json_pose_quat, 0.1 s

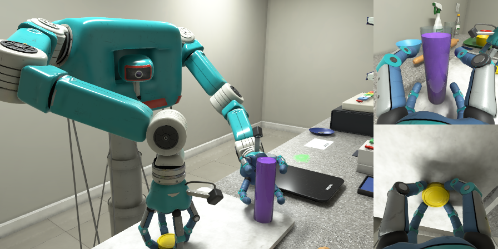R 521 -310 25, -1 0 -100, -45 -89 0, 46, tips 0 -29 123, 29 0 123, 0 31 123, -31 0 123. L 609 -103 89, 62 -79 -3, -55 -46 70, 86, tips 0 50 124, 50 0 123, 0 -50 123, -50 0 123. Camera 885 -689 385, -63 74 -25, 76 64 -1
{"right": {"position": [0.521, -0.310, 0.025], "rotation": [0.002, -0.973, 0.229, 0.003], "gripper": 0.046, "thumb": [0.000, -0.029, 0.123], "index": [0.029, 0.000, 0.123], "middle": [0.000, 0.031, 0.123], "ring": [-0.031, 0.000, 0.123]}, "left": {"position": [0.609, -0.103, 0.089], "rotation": [0.519, 0.716, -0.047, 0.465], "gripper": 0.086, "thumb": [0.000, 0.050, 0.124], "index": [0.050, 0.000, 0.123], "middle": [0.000, -0.050, 0.123], "ring": [-0.050, 0.000, 0.123]}}

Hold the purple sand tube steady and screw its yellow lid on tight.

{"right": {"position": [0.522, -0.309, 0.032], "rotation": [-0.001, -0.977, 0.212, 0.000], "gripper": 0.028, "thumb": [0.000, -0.002, 0.110], "index": [-0.005, 0.000, 0.104], "middle": [0.000, -0.005, 0.104], "ring": [0.005, 0.000, 0.104]}, "left": {"gripper": 0.063, "thumb": [0.000, 0.038, 0.124], "index": [0.038, 0.000, 0.123], "middle": [0.000, -0.038, 0.123], "ring": [-0.038, 0.000, 0.123]}}
